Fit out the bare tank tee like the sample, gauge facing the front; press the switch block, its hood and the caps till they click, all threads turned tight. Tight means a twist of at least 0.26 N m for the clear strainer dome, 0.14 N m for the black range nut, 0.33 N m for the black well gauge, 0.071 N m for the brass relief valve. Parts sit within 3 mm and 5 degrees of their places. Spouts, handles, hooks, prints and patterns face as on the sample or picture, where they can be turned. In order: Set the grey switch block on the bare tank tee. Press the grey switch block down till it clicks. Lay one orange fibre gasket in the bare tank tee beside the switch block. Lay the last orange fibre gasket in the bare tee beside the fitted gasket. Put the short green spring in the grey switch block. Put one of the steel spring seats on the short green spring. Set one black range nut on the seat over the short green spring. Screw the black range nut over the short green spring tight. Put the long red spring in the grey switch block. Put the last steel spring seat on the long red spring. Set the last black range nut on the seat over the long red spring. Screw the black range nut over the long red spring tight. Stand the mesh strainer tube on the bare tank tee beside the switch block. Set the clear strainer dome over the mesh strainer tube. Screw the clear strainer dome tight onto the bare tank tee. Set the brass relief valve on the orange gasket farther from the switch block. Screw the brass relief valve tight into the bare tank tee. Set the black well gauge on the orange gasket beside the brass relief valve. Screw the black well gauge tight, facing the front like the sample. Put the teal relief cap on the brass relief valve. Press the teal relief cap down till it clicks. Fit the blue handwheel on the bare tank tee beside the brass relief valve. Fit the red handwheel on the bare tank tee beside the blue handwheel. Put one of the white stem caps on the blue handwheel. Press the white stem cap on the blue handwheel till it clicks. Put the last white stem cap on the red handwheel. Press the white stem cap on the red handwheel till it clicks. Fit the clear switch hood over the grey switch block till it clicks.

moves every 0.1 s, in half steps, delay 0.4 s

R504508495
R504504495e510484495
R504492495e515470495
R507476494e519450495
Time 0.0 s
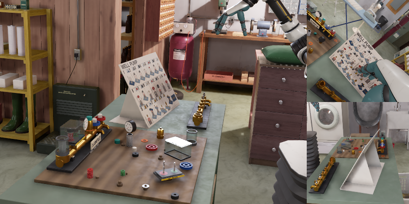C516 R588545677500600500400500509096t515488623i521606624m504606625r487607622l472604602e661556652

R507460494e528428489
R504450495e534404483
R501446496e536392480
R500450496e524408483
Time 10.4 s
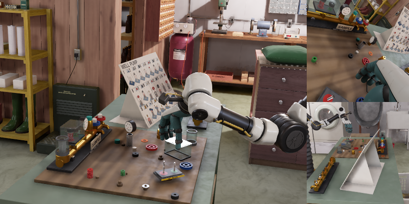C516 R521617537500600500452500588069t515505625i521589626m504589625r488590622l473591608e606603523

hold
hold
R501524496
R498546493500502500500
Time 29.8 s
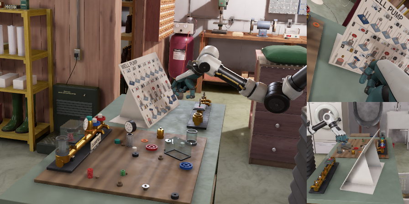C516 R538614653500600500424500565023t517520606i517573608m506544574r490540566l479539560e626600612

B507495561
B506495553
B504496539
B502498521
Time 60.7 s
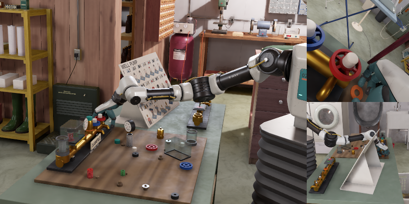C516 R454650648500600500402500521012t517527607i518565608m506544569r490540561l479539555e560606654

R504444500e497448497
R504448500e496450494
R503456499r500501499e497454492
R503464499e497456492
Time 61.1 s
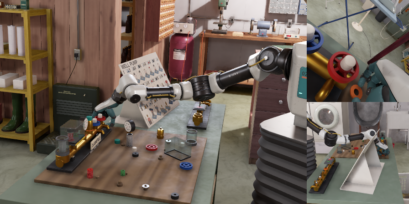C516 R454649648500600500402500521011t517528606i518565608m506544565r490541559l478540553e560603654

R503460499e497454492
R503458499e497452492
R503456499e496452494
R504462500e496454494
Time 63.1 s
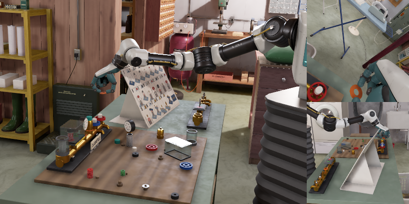C516 R455609648500600500402500521012t517528606i518565608m506545564r490542557l478541552e559573656

R569466426500528500500
R557474436498522499500
R542480452499516497500
R523490473499510497500
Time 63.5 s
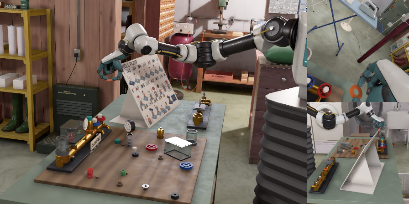C516 R464595637500600500406500535012t517528606i518565608m506545564r490542557l478541552e560569660

R511496489t501502499i501494497r500501500l501500499
hold
hold
hold
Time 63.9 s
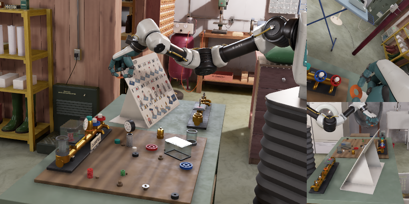C516 R475589625500600500413500550012t517528606i518565608m506545564r490542557l478541552e559577652

hold
hold
B499501494
B497502483
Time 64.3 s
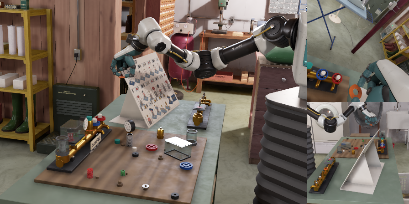C516 R476588624500600500414500551012t518528607i518564608m506545564r490543557l479541551e559578650

R504500500 B495503471
B494504460
B492505449
B490506441
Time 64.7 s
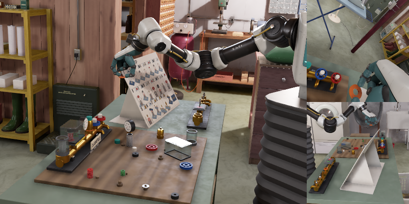C516 R476588624500600500414501552012t518528607i518564608m506545564r490543557l479541551e559578651

B489506435
B489507429
B488508425
B487509422
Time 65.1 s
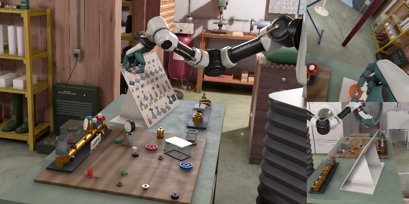C516 R488588649500600500423501563012t518528607i518564608m506545564r490543557l479541551e571578662

B488508424
B488508426
B489507431
B490506437
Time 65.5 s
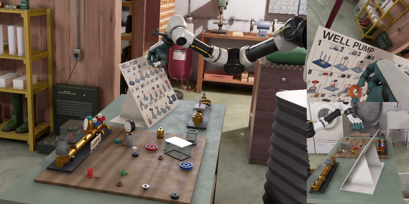C516 R509588680500600499436501577012t518528607i518564608m506545564r490543557l479541551e596578678

B491506444
B492505452
B494504463
B496502474
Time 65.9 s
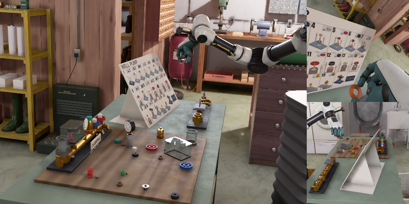C516 R542588711500600499455501589012t518528607i518564608m506545564r490543557l479541551e625578689

B498501487
hold
hold
hold
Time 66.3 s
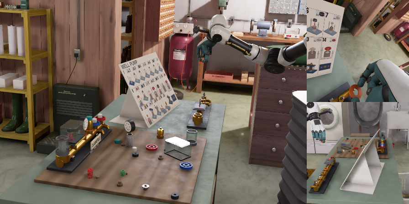C516 R566588726500600499469501595012t518528607i518564608m506545564r490543557l479541551e646578693

hold
hold
hold
hold
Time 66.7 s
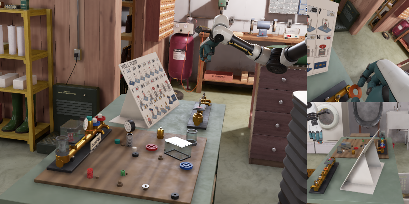C516 R569588729500600499471501596012t518528607i518564608m506545564r490543557l479541551e649578693

Rt499502498
hold
hold
R507526494
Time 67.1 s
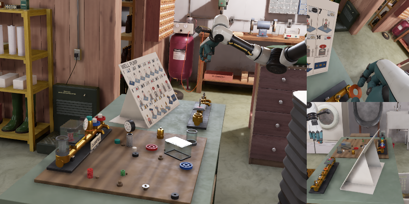C516 R570588729500600500471500596012t518528607i518564608m506545564r490543557l479541551e649578693

R512556492
R513586494
R508602497
R503612497
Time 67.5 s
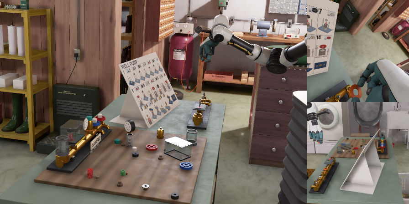C516 R569588729500600499471500596012t518528607i518564608m506545564r490543557l479541551e649578693

R499612497
R499612497
R499608497502498501500
R501590496
